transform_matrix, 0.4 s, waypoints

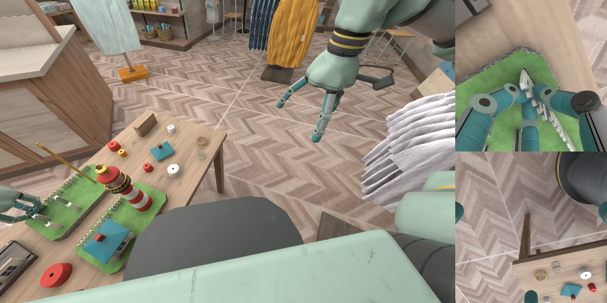R 383 -279 1082, 0 0 -100, -23 97 0, 142, tips 0 -82 147, 71 41 147, -71 41 147. L 374 633 791, 6 1 -100, 50 87 3, 0, tips 0 10 146, 5 -4 146, -5 -5 145. Base. Camera 99 -11 1339, 61 -10 -79, -17 -99 0
right matrix: -0.973 -0.232 0.000 0.383 -0.232 0.973 -0.004 -0.279 0.001 -0.004 -1.000 1.082; gripper: 0.142; thumb: 0.000 -0.082 0.147; index: 0.071 0.041 0.147; middle: -0.071 0.041 0.147
left matrix: -0.865 0.499 0.056 0.374 0.501 0.866 0.007 0.633 -0.045 0.034 -0.998 0.791; gripper: 0.000; thumb: 0.000 0.010 0.146; index: 0.005 -0.004 0.146; middle: -0.005 -0.005 0.145
base: 0.000 0.000 0.000

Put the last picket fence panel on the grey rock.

right matrix: -0.973 -0.231 0.000 0.383 -0.231 0.973 -0.003 -0.279 0.001 -0.003 -1.000 1.082
left matrix: -0.865 0.501 0.018 0.374 0.502 0.864 0.034 0.633 0.002 0.039 -0.999 0.787; gripper: 0.018; thumb: 0.000 -0.010 0.134; index: -0.018 0.011 0.126; middle: 0.018 0.010 0.126
